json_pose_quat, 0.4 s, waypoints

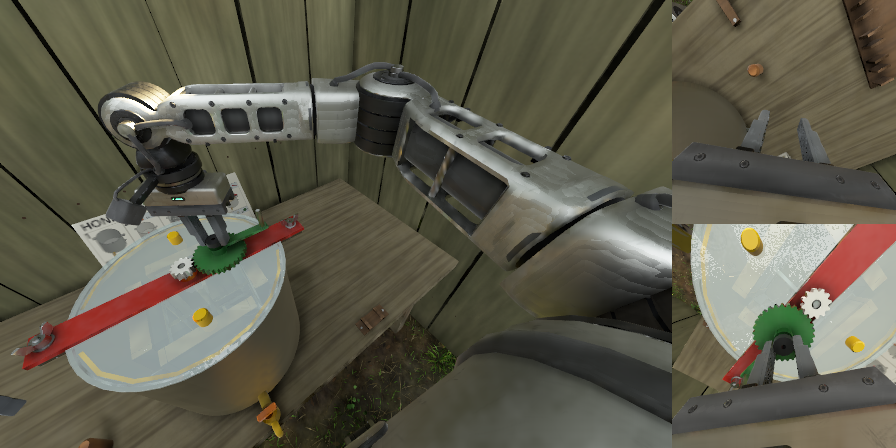R 460 28 363, 0 0 -100, 44 90 0, 26. L 425 422 195, -1 0 -100, 59 81 0, 40. Base. Head -28 44. Camera 112 -39 663, 64 -34 -69, -47 -88 0
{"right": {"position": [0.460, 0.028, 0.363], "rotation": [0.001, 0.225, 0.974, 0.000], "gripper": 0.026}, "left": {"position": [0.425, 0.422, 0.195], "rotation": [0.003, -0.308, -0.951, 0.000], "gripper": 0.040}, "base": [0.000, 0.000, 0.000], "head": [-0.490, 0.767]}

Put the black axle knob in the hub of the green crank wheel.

{"right": {"position": [0.459, 0.027, 0.362], "rotation": [0.002, 0.614, 0.789, 0.001], "gripper": 0.000}}
